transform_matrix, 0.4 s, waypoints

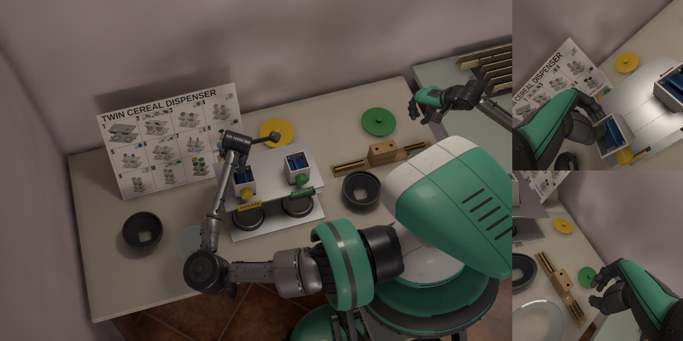R 467 -226 1005, -1 0 -100, 90 43 -1, 12, tips 15 33 125, 24 61 125, 7 60 125, -10 40 66, -21 39 59. L 472 316 989, -21 2 -98, -98 5 21, 10, tips 15 -34 124, 24 -60 126, 6 -58 124, -10 -40 66, -21 -39 59. Base. Camera -394 487 2464, 49 -12 -86, -28 -96 -2
right matrix: -0.425 0.905 -0.009 0.467 0.905 0.425 0.000 -0.226 0.004 -0.008 -1.000 1.005; gripper: 0.012; thumb: 0.015 0.033 0.125; index: 0.024 0.061 0.125; middle: 0.007 0.060 0.125; ring: -0.010 0.040 0.066; little: -0.021 0.039 0.059
left matrix: -0.049 -0.976 -0.214 0.472 -0.999 0.047 0.016 0.316 -0.006 0.215 -0.977 0.989; gripper: 0.010; thumb: 0.015 -0.034 0.124; index: 0.024 -0.060 0.126; middle: 0.006 -0.058 0.124; ring: -0.010 -0.040 0.066; little: -0.021 -0.039 0.059
base: 0.000 0.000 0.000

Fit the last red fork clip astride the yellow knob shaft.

right matrix: -0.426 0.905 -0.009 0.467 0.905 0.426 0.000 -0.225 0.004 -0.008 -1.000 1.005; gripper: 0.013; index: 0.024 0.061 0.126; middle: 0.007 0.061 0.125; ring: -0.010 0.040 0.065
left matrix: -0.050 -0.974 -0.222 0.469 -0.999 0.048 0.017 0.318 -0.006 0.222 -0.975 0.975; gripper: 0.014; thumb: 0.015 -0.033 0.124; index: 0.024 -0.061 0.125; middle: 0.007 -0.065 0.127; ring: -0.010 -0.040 0.065; little: -0.022 -0.039 0.059
